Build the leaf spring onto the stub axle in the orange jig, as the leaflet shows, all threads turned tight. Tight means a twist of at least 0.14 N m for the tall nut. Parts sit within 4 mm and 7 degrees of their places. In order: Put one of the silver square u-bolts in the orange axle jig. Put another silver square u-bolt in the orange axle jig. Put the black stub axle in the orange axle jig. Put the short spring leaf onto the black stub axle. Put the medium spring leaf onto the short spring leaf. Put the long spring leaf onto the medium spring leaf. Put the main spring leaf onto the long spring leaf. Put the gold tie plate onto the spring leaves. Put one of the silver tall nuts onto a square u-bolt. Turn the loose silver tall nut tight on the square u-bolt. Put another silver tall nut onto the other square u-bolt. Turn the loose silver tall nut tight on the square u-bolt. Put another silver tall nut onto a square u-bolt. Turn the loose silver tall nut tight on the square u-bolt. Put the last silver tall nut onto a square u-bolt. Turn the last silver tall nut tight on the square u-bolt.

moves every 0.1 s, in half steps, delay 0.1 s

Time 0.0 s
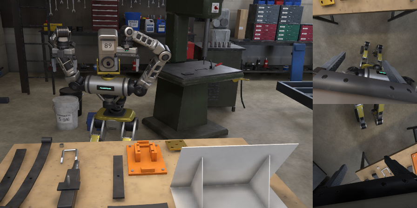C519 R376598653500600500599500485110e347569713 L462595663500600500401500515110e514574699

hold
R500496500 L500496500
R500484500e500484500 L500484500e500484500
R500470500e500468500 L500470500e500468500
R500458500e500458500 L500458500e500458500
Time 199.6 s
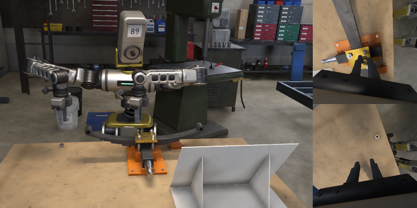C519 R397637566500600500513500599030e347583618 L484636570500600500530500595018e553582591

hold
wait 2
L500500500
L498506499500494500500
L498516499500482500500
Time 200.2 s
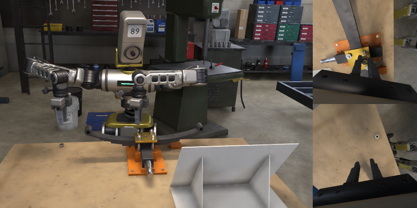C519 R397637566500600500513500599030e347583618 L484636570500600500530500596018e553583590

L498524499502474501500
L500526500502470501500
L500524500500474500500
L500518500500480500500
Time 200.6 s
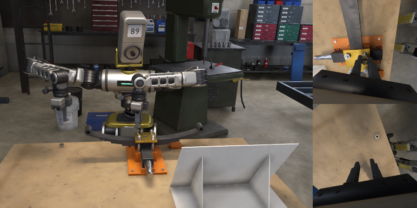C519 R397637566500600500513500599030e347583618 L484641570500600500513500599018e553584590

L500514500500488500500
L500512500500494500500
L500514500
L500516500
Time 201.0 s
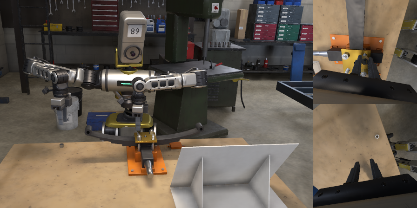C519 R397637566500600500513500599030e347583618 L484644570500600500503500600018e553585590

L500514500
L500512500
L500510500
L500508500
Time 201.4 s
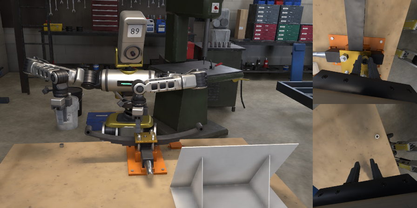C519 R397637566500600500513500599030e347583618 L484647570500600500503500600018e553586589

L500504500
hold
hold
L500504500500550500500
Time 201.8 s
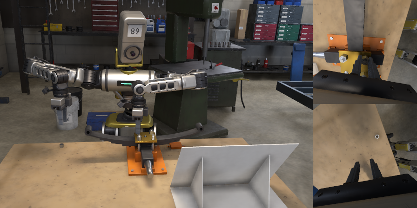C519 R397637566500600500513500599030e347583618 L484648570500600500503500600018e553587589

L500504500500600500500e501508498
L498504499500620500500
L498504499499622502500
L498504499499624502500
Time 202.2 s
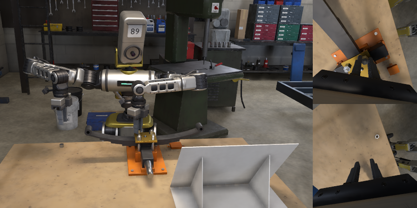C519 R397637566500600500513500599030e347583618 L484648570500600501565499576018e553588589

L498504499499624502500
L498504499499624502500
L498504499499624502500
L498504499499624502500e501510498
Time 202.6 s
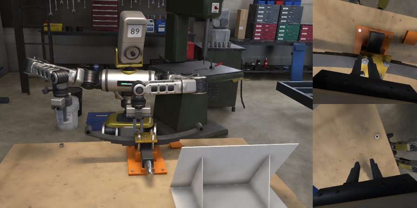C519 R397637566500600500513500599030e347583618 L484648570500600501600500497018e554592588

L498504499499622502500
L498504499499622502500
L498504499499624502500
L498504499499624502500
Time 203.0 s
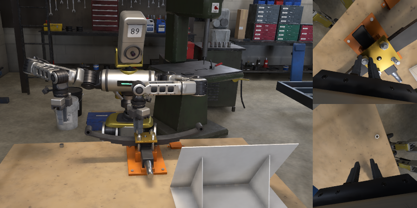C519 R397637566500600500513500599030e347583618 L484648570501600501561500421018e554594587

L498504499499624502500
L497504500499624502500e503508500
L497504500500624503500
L497504500500624503500
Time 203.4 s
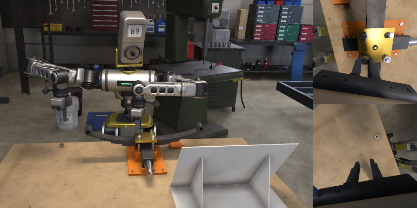C519 R397637566500600500513500599030e347583618 L484648570501600500476501403018e553597587

L497504500500624503500
L497504500500624503500
L499504502500624503500
L500504500500624503500e502504501
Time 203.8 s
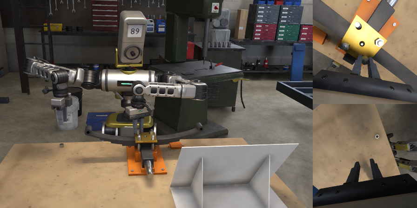C519 R397637566500600500513500599030e347583618 L484648570501600500409501458018e553599587

L500504500500622503500
L500504500499622502500
L500504500499624502500
L500504500500624500500
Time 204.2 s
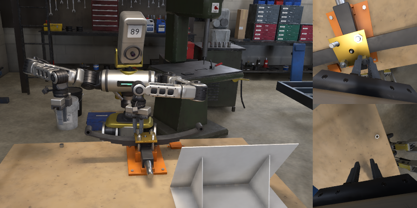C519 R397637566500600500513500599030e347584618 L484648570500600500410500544018e554600587

L500504500500616500500
L500504500500574500500
L500504500500528500500
L500502500499506502500
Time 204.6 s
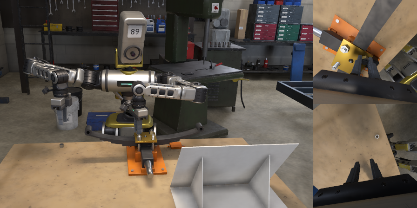C519 R397637566500600500513500599030e347584618 L484648570500600500455500590018e553602586

hold
hold
L500504500500500500511
hold
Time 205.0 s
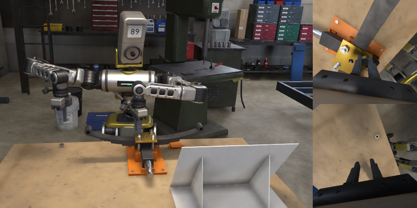C519 R397637566500600500513500599030e347584618 L484648570500600500456500590018e553602586

hold
hold
L500498500499492502500
L500498500500452500500
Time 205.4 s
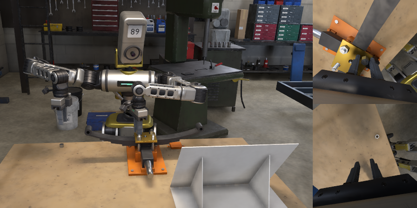C519 R397637566500600500513500599030e347584618 L484649570500600500456500590029e553603586

L501498498500408500500e502490501
L500500500500386500500
L500500500500382500500
L500500500500382500500
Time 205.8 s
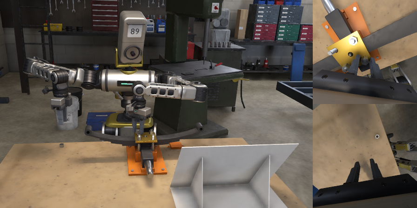C519 R397637566500600500513500599030e347583618 L484649570500600500410500544029e554601586

L500500500500380500500e503486503
L500500500500380500500
L500498500500380500500
L500498500500382500500
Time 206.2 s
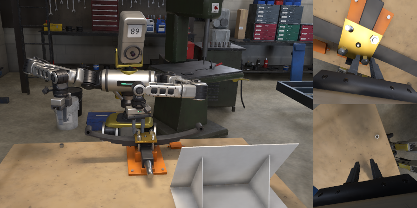C519 R397637566500600500513500599030e347583618 L484648570500600500409500459029e554599587

L500498500500382500500
L500500500500380500500
L500500500500380500500
L500500500500382500500e500484503
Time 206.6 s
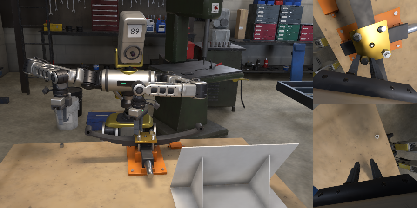C519 R397637566500600500513500599030e347583618 L484648570500600500473500404029e554598587

L500500500500382500500
L500498500500380500500
L500500500500380500500
L500500500500380500500
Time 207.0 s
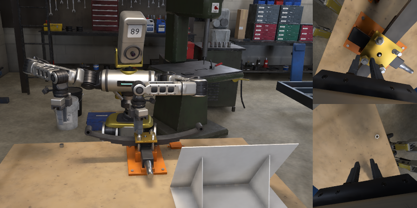C519 R397637566500600500513500599030e347584618 L484648570500600500556500417029e554595587

L500498500500382500500
L500498500500382500500e502482504
L500500500500380500500
L500500500500380500500
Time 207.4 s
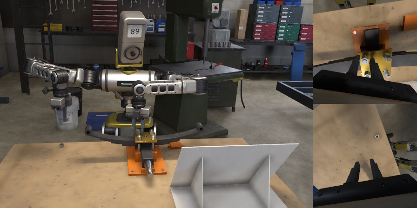C519 R397637566500600500513500599030e347583618 L484648570500600500599500489029e554593588

L500500500500382500500
L500498500500382500500
L500498500501388498471
L500500500501428498500
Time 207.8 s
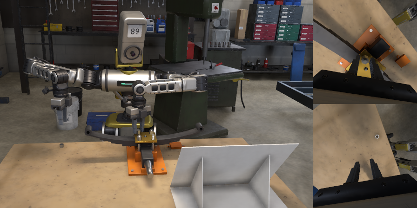C519 R397637566500600500513500599030e347583618 L484648570500600500572500569029e554590588

hold
hold
L498500499500508500500
L498500499500550500500e500500500
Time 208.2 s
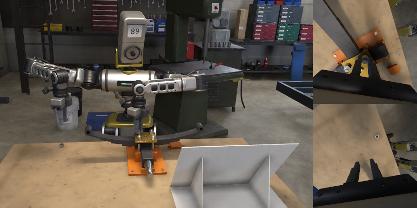C519 R397637566500600500513500599030e347583618 L484648570500600500557500582018e553589589

L498500499500594500500
L500500500500616500500
L500500500499620502500
L500500500499622502500
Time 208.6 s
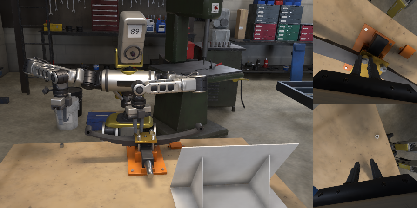C519 R397637566500600500513500599030e347584618 L484648570500600501596500530018e553590588

L500500500499622502500
L500500500499620502500e501510498
L500500500499620502500
L500500500499622502500
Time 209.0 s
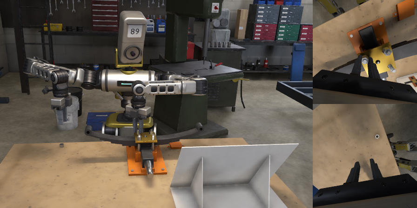C519 R397637566500600500513500599030e347583618 L484648570500600500583500445018e554594587

L500500500499622502500
L500500500499620502500
L501500498500620500500e498506499
L501500498500622500500
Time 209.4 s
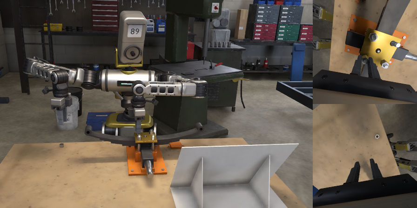C519 R397637566500600500513500599030e347583618 L484648570500600500510500400018e554597587

L501500498499622502500
L501500498499620502500
L501500498499620502500
L501500498497622500500e500504500
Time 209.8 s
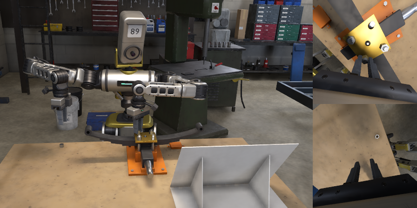C519 R397637566500600500513500599030e347583618 L484648570500600501429500429018e554599587

L500500497497622500500
L500500497499620502500
L500500497499620502500
L500500497499622502500
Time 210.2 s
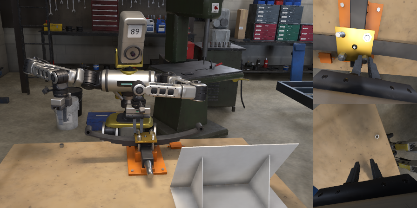C519 R397637566500600500513500599030e347584618 L484648570500600501401500510018e554600587

L500500497499622502500
L500500497499620502500e500502500
L498500499499612502500
L498500499499572502500
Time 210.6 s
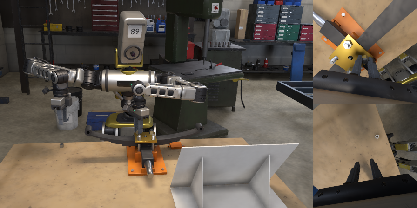C519 R397637566500600500513500599030e347584618 L484648570501600501444500583018e553602586

L498500499499528502500
hold
hold
L498500499499500502511
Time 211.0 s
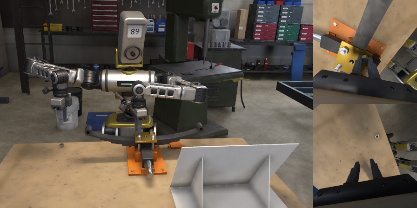C519 R397637566500600500513500599030e347584618 L484648570501600501464500593018e553602586

hold
hold
hold
L500500500500492500500
L500500500500452500500
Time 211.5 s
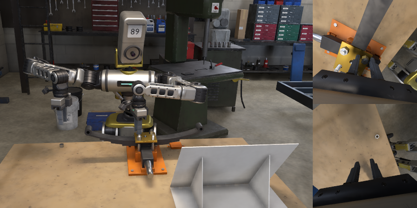C519 R397637566500600500513500599030e347584618 L484648570500600500464500593029e553602586

L500500500500408500500
L502500501500386500500
L500500500500382500500
L500500500500380500500e503484503
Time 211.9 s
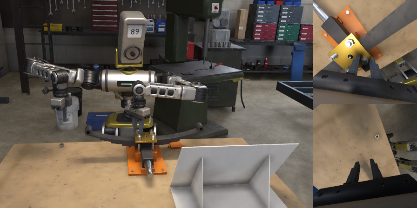C519 R397637566500600500513500599030e347584618 L484648570500600500420500560029e554602586

L500500500500380500500
L500500500500380500500
L500500500500380500500
L500500500500382500500
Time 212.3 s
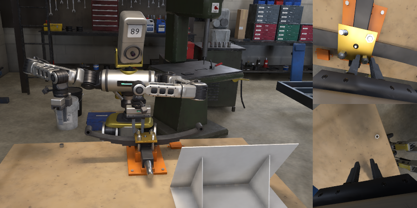C519 R397637566500600500513500599030e347583618 L484648570500600500403500477029e554599587

L500500500500382500500
L500500500500380500500
L500500500500380500500
L500500500500382500500e500484503
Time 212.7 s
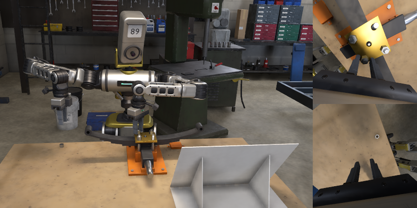C519 R397637566500600500513500599030e347584618 L484648570500600500455500411029e554598587

L500500500500382500500
L500500500500380500500
L500500500500380500500
L500500500500380500500
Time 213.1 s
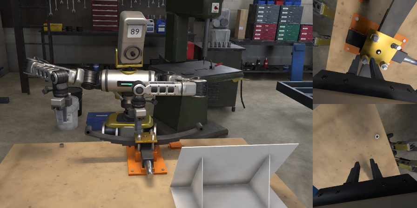C519 R397637566500600500513500599030e347584618 L484648570500600500539500408029e554595587

L500500500500382500500
L500500500500382500500
L500500500500380500500e497480503
L500500500500380500500
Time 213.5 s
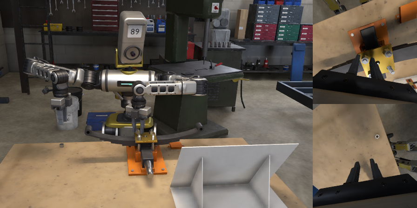C519 R397637566500600500513500599030e347584618 L484648570500600500596500471029e554594588

L500498500500382500500
L500500500501382498500
L500500500500388500471
L499500502500428500500
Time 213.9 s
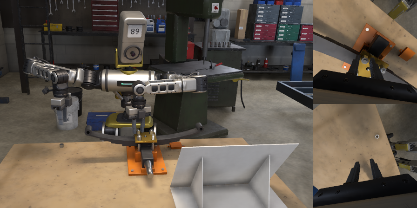C519 R397637566500600500513500599030e347583618 L484648570500600500584500554029e554590588

hold
hold
L500500500500508500500
L500500500500548500500
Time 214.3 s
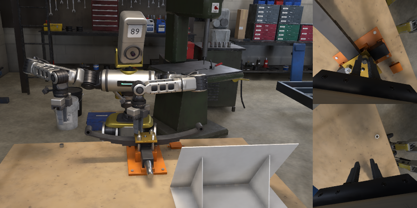C519 R397637566500600500513500599030e347584618 L484648570500600500563500578018e554589588

L500500500500592500500
L500500500500616500500
L500500500500620500500e501508498
L500500500500618500500
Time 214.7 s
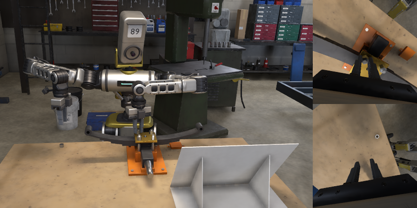C519 R397637566500600500513500599030e347584618 L484648570500600500594500533018e554592588

L500500500500618500500
L500500500499620502500
L500500500499620502500
L500500500499618502500
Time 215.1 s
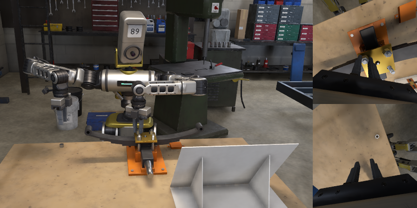C519 R397637566500600500513500599030e347583618 L484648570500600501586500449018e554594587

L500500500499618502500e503508500
L500500500499620502500
L500500500500620500500
L501500498500618500500
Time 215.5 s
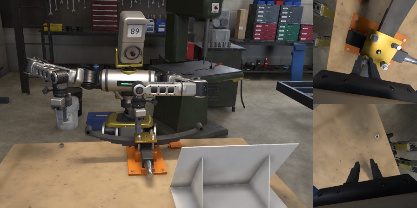C519 R397637566500600500513500599030e347583618 L484648570500600500516500401018e554596587

L501500498499618502500
L501500498499620502500e500504500
L501500498499620502500
L501500498497618500500
